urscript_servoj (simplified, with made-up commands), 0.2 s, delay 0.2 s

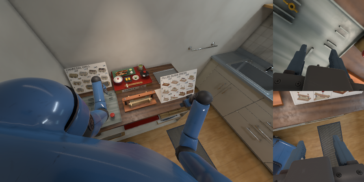R joints -4 15 117 0 -112 -36, 549 -180 1103, 36 3 -93, 62 -76 21, 64. L joints 43 21 78 0 -99 23, 433 548 930, 0 0 -100, 91 -41 0, 54. Torso joints 800. Base. Head 24 54. Camera 98 29 1716, 54 24 -81, 41 -91 0
right: servoj([-0.0752, 0.2665, 2.0506, 0.0055, -1.9477, -0.6352])
right: rq_move(81)
left: servoj([0.7563, 0.3728, 1.3591, -0.0007, -1.7356, 0.3961])
left: rq_move(109)
set_torso([0.800])
set_base([0.000, 0.000, 0.0000])
set_head([0.4196, 0.9429])

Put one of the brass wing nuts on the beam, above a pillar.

left: servoj([0.9095, 0.4818, 1.0554, -0.0003, -1.5350, -0.1572])
